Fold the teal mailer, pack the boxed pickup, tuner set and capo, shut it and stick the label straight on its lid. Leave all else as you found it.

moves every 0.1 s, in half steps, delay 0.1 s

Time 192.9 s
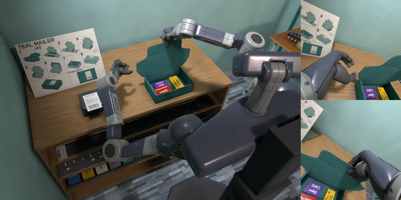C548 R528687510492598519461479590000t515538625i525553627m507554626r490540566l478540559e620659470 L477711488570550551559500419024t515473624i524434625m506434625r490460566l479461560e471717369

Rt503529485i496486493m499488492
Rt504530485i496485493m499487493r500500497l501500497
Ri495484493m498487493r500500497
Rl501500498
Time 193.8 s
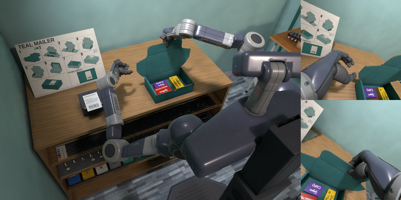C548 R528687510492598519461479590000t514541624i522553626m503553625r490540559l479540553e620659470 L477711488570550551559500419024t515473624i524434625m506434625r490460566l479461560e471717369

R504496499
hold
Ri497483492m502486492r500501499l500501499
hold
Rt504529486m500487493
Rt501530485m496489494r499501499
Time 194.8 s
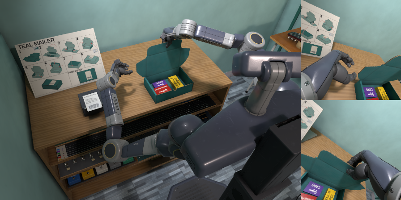C548 R528687510491597521462477590000t516540624i528551625m506552625r490542556l478542551e621659470 L477711488570550551559500419024t515473624i524434625m506434625r490460566l479461560e471717369

R510502483532498515500e528504504
R510504483532500515500e526500502
R510506483533500513500t503530485i491483491m500488493r500501500
R508508485533500513500
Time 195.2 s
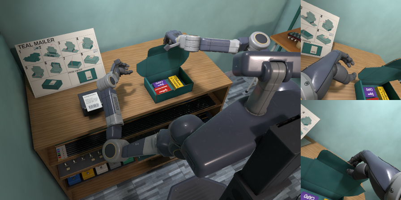C548 R529687508481588544466453581000t516540624i528551625m505553625r490542556l478542551e627659471 L477711488570550551559500419024t515473624i524434625m506434625r490460566l479461560e471717369

R508510487533500513500
R508510487533498513500m496489494
R508512487532500515500e501524506
R508514489532500515500e497524506
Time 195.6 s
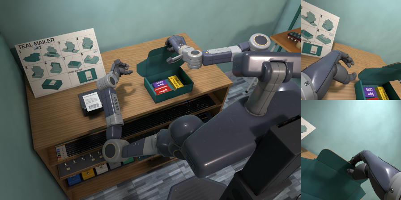C548 R530688505473573563471431566000t516541624i525553626m509553625r490543556l478542551e629663472 L477711488570550551559500419024t515473624i524434625m506434625r490460566l479461560e472717369

R507516491533500513500t504528486m498487492e491526505
R507518491533500513500e485528504
R509520491533500513500
R509522493533502513500i495481491m501485491
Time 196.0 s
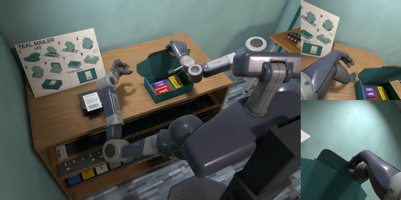C548 R531690503466552578480415548000t515541624i524553626m504554625r490543556l478542551e627667472 L477711488570550551559500419024t515473624i524434625m506434625r490460566l479461560e471717369

R507522495533502513500
R507526495533502513500e472536500
R507532495533502513500t504527487m497487493e472534500
R504538499529500510500
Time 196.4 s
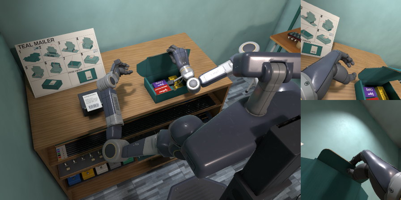C548 R532692501462527588490404525000t515542623i522554626m509554625r490543556l478542551e623675473 L477711488570550551559500419024t515473624i524434625m506434625r490460566l479461560e471717369

R504548501523500507500
R503546505514502504500t505525488m501483491e484552496
R503528507
hold
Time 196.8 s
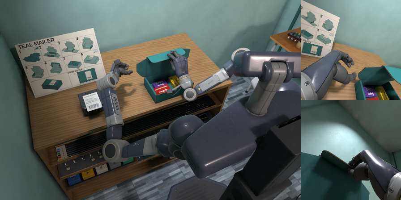C548 R532698499459509591497400508000t514542623i522554626m503554625r490543556l478542551e619684472 L477711488570550551559500419024t515473624i524434625m506434625r490460566l479461560e472717369

Rt503528486m498487493
hold
R502516502t501515494i499490496m498493497
R504526501t501500500i499500500m499500500e508532499
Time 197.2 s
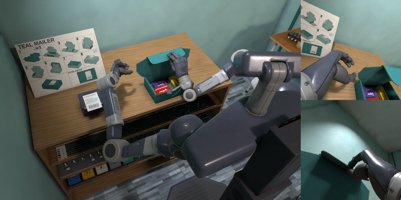C548 R532699500460507591497400507000t515541624i522553626m509554625r490543556l478542551e619684472 L478711488570550551559500419024t515473624i524434625m506434625r490460566l479461560e472717369

R504536499t500498500i499501500m499501500e510542497
R504538501494502497500t500497500i499501499m500501499e505532497
R501534506493502495500t500496500i499500499m500499498
R498534512489502492500t500493500i500506500m499502498r500499502l500499501
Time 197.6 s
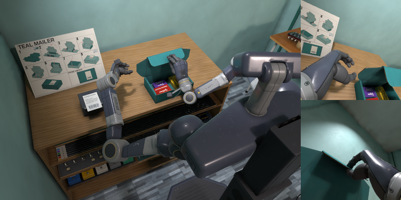C548 R533704499460508591498400508008t515538624i522560627m509561627r490543556l478542551e620691472 L477710488570550551559500419024t515473624i524434625m506434625r490460566l479461560e471717369

R496532516485502492500t500488500i500508498m499504497r500500504l500500503
R495526521483502493500t500491500i501507497m498504497r500499504l500499503
R497518518487502494500t500495500i502504497m498501497r500497504l501497504
R501512510m497497498r500497504l501498504
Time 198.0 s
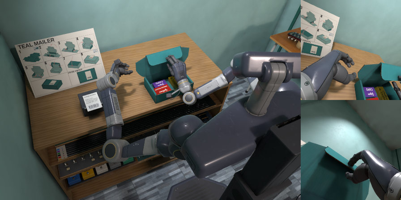C548 R531710502460517590494402516029t515527624i522569625m509571626r490542560l478541554e621692472 L477711488570550551559500419024t515473624i524434625m506434625r490460566l479461560e471717369

Ri501500500m497495499r500498504l501499503
Rt500501500i500498501m498493499r500500502
Ri500497501m499493499r500500502l501500502
Ri500497501m500492499
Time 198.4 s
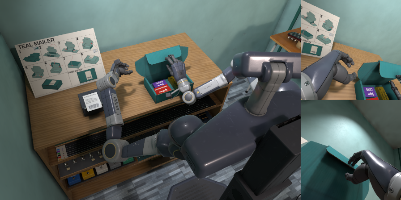C548 R531711502461520590492402518031t515526624i524571624m505572625r490539564l479539558e621693472 L477711488570550551559500419024t515473624i524434625m506434625r490460566l479461560e471717369

Rm500492499r500501501l500500501
Ri500498500r500501501
Rm500494499
hold
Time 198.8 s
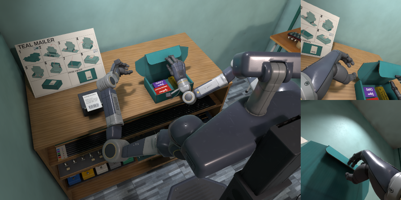C548 R531711502461520590492402518026t515526624i524568625m505568625r490540566l479539559e621693472 L477711488570550551559500419024t515473624i524434625m506434625r490460566l479461560e471717369

hold
Rm501495499e515528496
Re530556490
Re533568485
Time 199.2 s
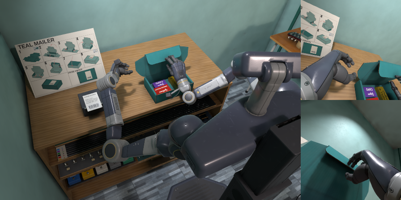C548 R531711502461520590492402518025t515527624i524567625m505567625r490540566l479539559e622695471 L477711488570550551559500419024t515473624i524434625m506434625r490460566l479461560e471717369

Re531570480
Rm500497499e528570476
Rm500498499e523570469
Re519570464
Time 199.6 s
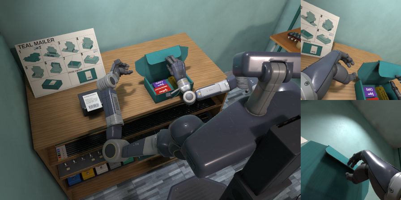C548 R531711502461520590492402519025t515527624i524567625m506566625r490540566l479539559e629710467 L477711488570550551559500419024t515473624i524434625m506434625r490460566l479461560e471717369

Rm500499500e516568460
Re511566455
Rm500499500e507564452
Rm500499500e501560450
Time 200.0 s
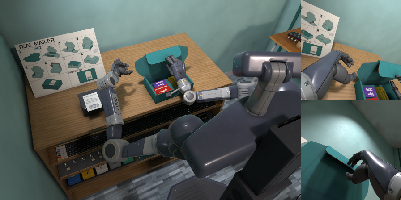C548 R531710502461520590492402518025t515527624i524567625m506566625r490540566l479539559e632724459 L477711488570550551559500419024t515473624i524434625m506434625r490460566l479461560e472717369

Re498556447
Rm500499500e494552445
Re490548444
Re488542446
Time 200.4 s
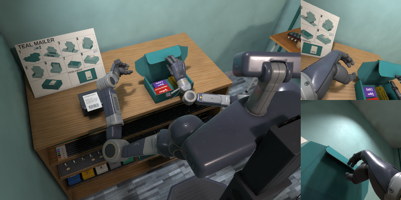C548 R531710503461520590492402518025t515527624i524567625m506567625r490540566l479539559e632737447 L477711488570550551559500419024t515473624i524434625m506434625r490460566l479461560e471717369

Re485536447
Re483530449
R502508502e481526451
Re480522455
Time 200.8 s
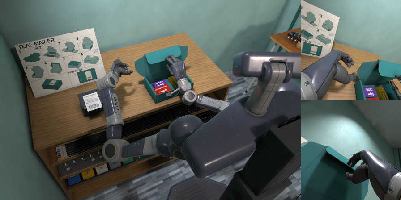C548 R531710503461520590492402518026t515527624i524567625m507567625r490540566l479539559e629745436 L477711488570550551559500419024t515473624i524434625m506434625r490460566l479461560e471717369

R507506497e486522456
R526500473e506524446
R547496454496498499500
R562494463486494500500
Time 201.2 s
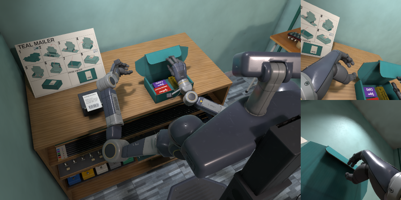C548 R533710500461520590492402518026t515527624i524567625m507568626r490540566l479539559e627750425 L477711488570550551559500419024t515473624i524434625m506434625r490460566l479461560e471717369

R565494483475490502500m500500499
R554494504469486504500m500501500
R544496515469486504500
R542496520471486504500
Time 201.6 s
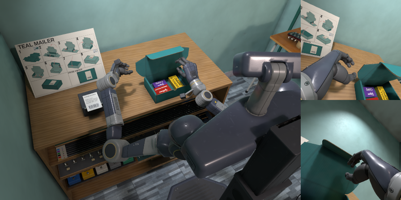C548 R545709495456531584492405531025t515527624i524567625m506566625r490540566l479539559e633754411 L478711488570550551559500419024t515473624i524434625m506434625r490460566l479461560e471717369

R541496522469484504500e524494528
R541496522467484505500e541486550
R543498522467484503500e556478563
R547498527463480505500e577462580
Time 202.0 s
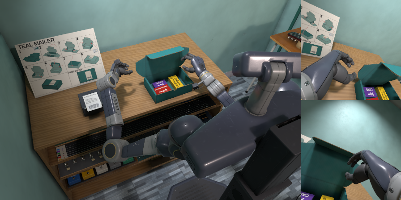C548 R553709499446548569489414551025t515527624i524567625m506567625r490540566l479539559e638753416 L477711488570550551559500419024t515473624i524434625m506434625r490460566l479461560e472717369

R554502532457478504500e598444589
R557504537453478503500e599428583
R553502542451476505500
R544498547450478511500
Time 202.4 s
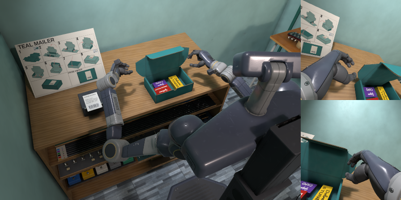C548 R565710507435565540481435574025t515527624i524567625m506567625r490540566l479539559e657741433 L477711488570550551559500419024t515473624i524434625m506434625r490460566l479461560e471717369

R535498554447486517500
R522498558446494521500
R511500562448496523500
R509502566448496523500
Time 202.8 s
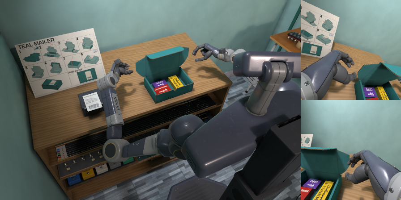C548 R572711518425566505477466591025t515527624i524567625m506567625r490540566l479539559e667727445 L478711488570550551559500419024t515473624i524434625m506434625r490460566l479461560e472717369

R506504568448498521500
R504502553459498518500
R501500524480500509500
R501498504
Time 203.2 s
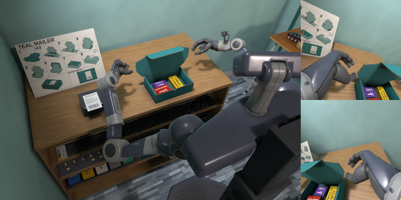C548 R573711531416551481477498597025t515527624i524567625m506567625r490540566l479539559e661719455 L478711488570550551559500419024t515473624i524434625m506434625r490460566l479461560e472717369

hold
R501498496500500500500
R500500498
hold
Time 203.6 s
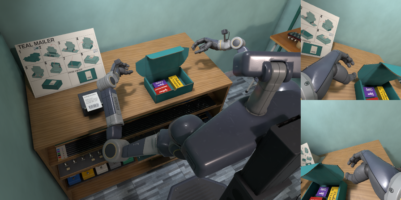C548 R573711532416550480477500597025t515527624i524567625m506567625r490540566l479539559e661719456 L478711488570550551559500419024t515473624i524434625m506434625r490460566l479461560e471717369

R491500495 L509498505
R470498486 L528498516500502500500
R458498482e489498506 L541498522
R460500482e491496507 L539500522
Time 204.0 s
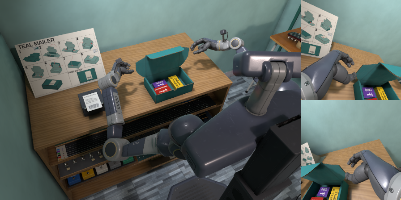C548 R570711530416550480477500597025t515527624i524567625m506567625r490540566l479539559e660719456 L480711490570550550558500419024t515473624i524434625m506434625r490460566l479461560e472717371

R466498485 L536498517
R466498483 L536498513
R474498486 L529498510
R487498492 L514498504
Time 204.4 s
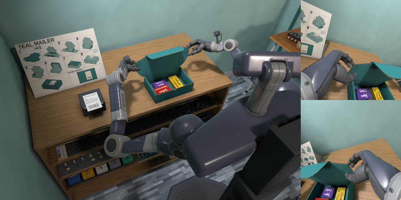C548 R561711527416550480477500597025t515527624i524567625m506567625r490540566l479539559e658719457 L489711494571550550558500418024t515473624i524434625m506434625r490460566l479461560e473716374

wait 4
R502500498
R500500498
R498500498
hold
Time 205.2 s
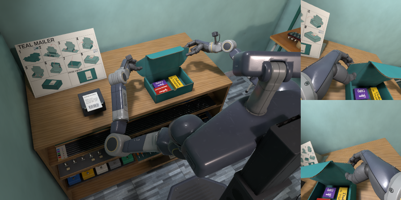C548 R559711526416550480477500597025t515527624i524567625m506567625r490540566l479539559e657719457 L490711495570550550558500418024t515473624i524434625m506434625r490460566l479461560e473716375

hold
hold
Rt500505500i500495500m500495500 Lt500496500i500504500m500505500
hold
Rt500505500i500495500m500495500 Lt500496500i500504500m500505500
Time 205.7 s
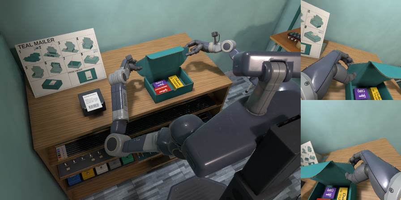C548 R559711526416550480477500597020t515529624i524564625m506564625r490540566l479539559e657719457 L490711495571550550558500418020t515471624i524436625m506436625r490460566l479461560e473716375

Rt500504500i500495500m500495500 Lt500497500i500504500m500505500
Rt500504500i500495500m500495500 Lt500497500i500504500m500505500
Rt499504500i500495500m500495500 Lt500497500i500505500m500505500
Rt499504500i499495500m500495500 Lt500497500i500505500m500505500
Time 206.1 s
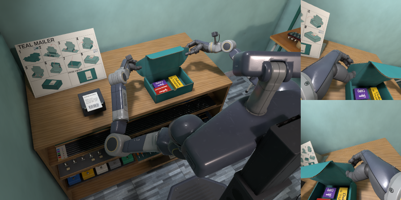C548 R559711526416550480477500597009t516534624i524558625m506558625r490540566l479539559e657719457 L490711495571550550558500418011t515467624i524441625m506442625r490460566l479461560e473716375

Rt500505500i499495500m500495500 Lt500497500i500505500m500505500
Rt500505500i500494500m500495500 Lt500497500i500505500m500505500
Rt500503499i500498499m500498499 Lt500497501i500505500m500500499
Rt501513495i499495497m499494496r500500498l500501499 Lt500496500m500499499
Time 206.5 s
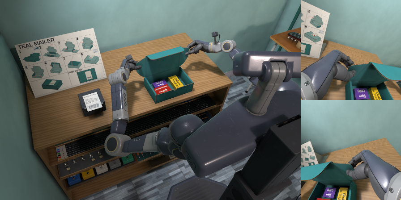C548 R559711526416550480477500597001t515538625i524552626m507554626r490540566l479539559e657719457 L490711495570550550558500418002t515464624i524447626m506447626r490460566l479461560e473716375

Rt503522490i497492495m499490494r500500497l501500497 Lt500493498i499503499m500505498r500500499l500500499
Rt503524489i497490496m499489494r500500497l501501497 L502500498t501485494i497507497m499511496r500500497l500500497
Ri497489496m499488494r500500497 Lt502477489i496512494m499515493
Rr500500497l501501498 Lm499513493r500500497l501500497
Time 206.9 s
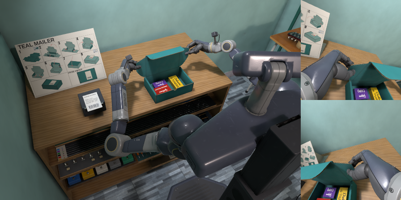C548 R559711526416550480477500597000t515540624i523552625m507553625r490540563l479539556e657719457 L490711495571550550558500418000t515462624i523449625m506448625r490460564l479461558e473717375

Ri498489495m498488493r500500497l500500498 Lt503477490i498511495m501513493r500500497
Rr500500497l500500498 Lt504476490r500500497l501500498
Lr500500497l500500498
Rr500501497l500501498
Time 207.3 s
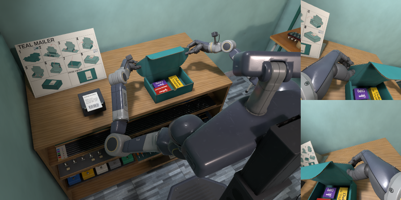C548 R559711526416550480477500597000t515540624i523552625m508553625r490540560l479540554e657719457 L490710495571550550558500418000t515462624i523450625m503449625r490460561l479461555e473717375

R505498497500504500500 L501500496500496500500r500499497l500500498
R505498493500514500500 L503500490500486500500
R506498489500522500500t503523490i498490496r500501499l500501499 L506500487498478500500
R506498487500524500500 L506500487498476500500r499499499l500499499
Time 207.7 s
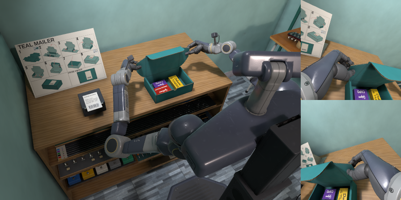C548 R559711526415550484482500598000t515540624i523552625m508553625r490541557l478541552e657720456 L491710495568550553561500421000t515462624i524450625m503449625r491460558l479460553e473717374

R504498486500524500500 L508502487500476500500e502510488
R504498486500524500500m497487493r499501499l500500499 L508502487500476500500
R502498484500524500500e497514490 L510500487500476500500t503476490m502514493r500499499l500499499
R502500484500526500500e493514491 L510500489500474500500
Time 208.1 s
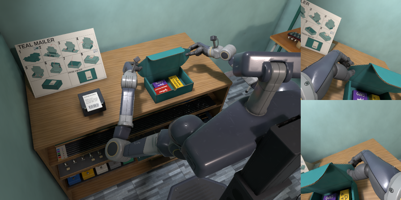C548 R560711523413550502502500600000t513540624i523551625m503554625r490542556l478542551e659724453 L492710493556550566576500435000t514462624i524450625m503449625r490459557l478459552e473720371

R504502486500526500500 L512500490500476500500
R502502486500524498500 L514500490500478498500t502477490m497513493r500498499
R500502486498522498500 L516498490500478498500
R500502484498522500500 L516498490500478500500m496514492
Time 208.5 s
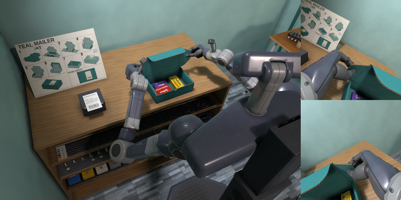C548 R560711521415550518521499598000t512539624i523550625m501553625r489542556l478542551e656727451 L493711491543550575587500451000t515461624i524450625m509448626r490457556l478459551e477725372

R497504481500524500500 L520500491500476500500e515510522
R495504477500528500500 L524500489498472500500t504478490m498516490
R492502473498530500500 L526504488498468500500m502518490
R488502472498530500500 L530504490500470500500
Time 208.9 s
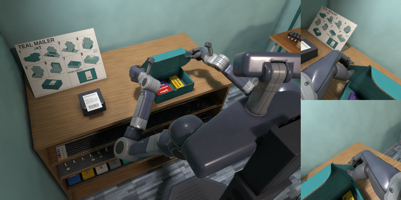C548 R561711518421550535540499592000t512540624i523551625m501553625r489542556l478542551e650731450 L495710489526550582595500470000t512460623i524450625m503446627r490457556l478459551e481727377

R484502471498530500500e456496514 L533504493500472500500
R482502473498528500500t506523490m504486492r500501500 L537504497498474498500
R479502475500526498500 L536504499498476498500
R477502476500522498500 L536504501498476500500
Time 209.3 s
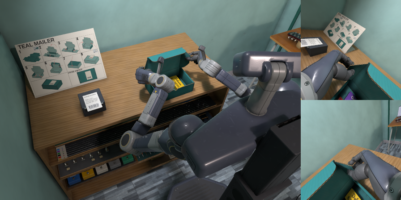C548 R559711514431550552560500580000t513539624i523552625m502552624r490543556l478542551e641732452 L500711487507550586600500492000t513460623i524449625m505448626r490457556l478459551e487729385

R477504478498518500500i497488494m503488493 L534504505498480500500
R475504480498514500500 L533504509498486500500t505477490i496512494m500514491
R479508477504510501500 L528510502504490503500e515496522
R493518467512502504500t502524489i497486494m503490494 L524518485511496506500m500512493e506516489
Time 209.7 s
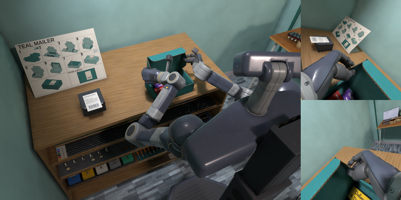C548 R556711511439549563572500570000t515539624i524554625m502550624r490543556l478542551e632730454 L505711487494549587600500507000t515462624i523448625m506450625r490457556l478459551e492727395

R502526460517498507500 L522526473517502509500e505532462
R504532460519496507500 L522534473519504509500e507538452
R501536464517494507500e535536457 L520538475517504509500e507536451
R501540468515494506500t500524489e535532455 L516540476515504506500e507534449
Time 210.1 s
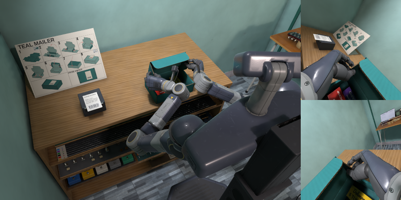C548 R558715505439537570574495567000t516539624i525554625m503550624r490543556l478542551e635737447 L508714482490538592599505509000t516462624i522448625m502451624r490457556l478459551e493733389

R500542472514494504500 L513542480515504506500t501476489i498514494m503512493e509530451
R498542475514494504500 L512542484513504506500e509524455
R495534481512494504500t499523489i495485493 L510534489509504505500
R492522489 Lt499476490m500511494
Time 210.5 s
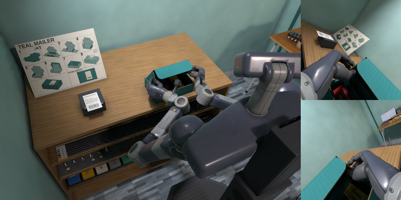C548 R560721500436524573574490567000t516539624i525554625m503551624r490543556l478542551e643743437 L510721477488524596599510510000t517462624i525448625m505450625r490457556l478459551e495739377

hold
L507506505
L508506503498504500500t499475489m497510494
hold
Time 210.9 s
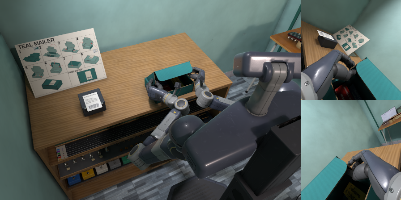C548 R560722499436520574574489567000t516539624i524554625m503551624r490543556l478542551e644744435 L510723476488522597599511510000t517463624i526449625m509450625r490457556l478459551e495740375

Rt498523490i496484493 L507504505
Rt498518493i497487495m503492496
Rt499506498i498496499m501497499
Rt500499500i499501500m499500500
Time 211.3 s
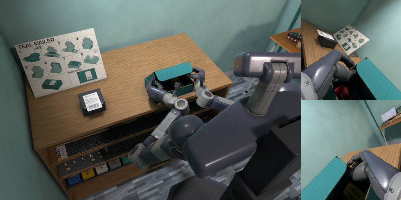C548 R561723499436521574574489567000t516539624i525554625m504551624r490543556l478542551e644744435 L510723476488521597599510510000t517462624i526449625m509449625r490457556l478459551e495740375

Rt499498500i499502500m497501500
Rt499497499i500502499m498503499
Rt499496499i500502499m499504499
Rt500488500i501511499m501513500r500498503l501499504
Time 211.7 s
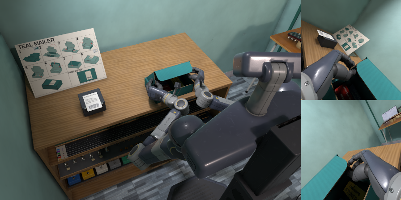C548 R559723499435522573573489568005t516536624i525559626m502554624r490543556l478542551e644744435 L510723476488521597599510510000t517462624i526449625m509449625r490457556l478459551e495740375

Rt500484501i498514499m503518501r500499503l500499503
Ri498517499m504521501r500498506l501498506
Ri498510500m504513501r500499503l500499503
R502500498i500502500m502503500l500500503
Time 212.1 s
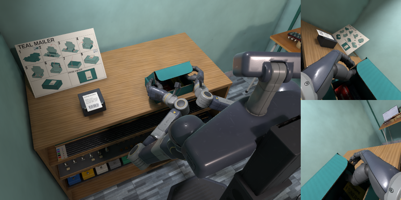C548 R559724499435522572572489569040t516521624i523576625m505575625r490541561l478540556e644744435 L510723477489521597599510509000t517462624i526449625m509449625r490457556l478459551e495740375

Ri501497501m501498500r500500502l500500502
Rm500497500
Rr500500502
R505498497r500500502l501500501
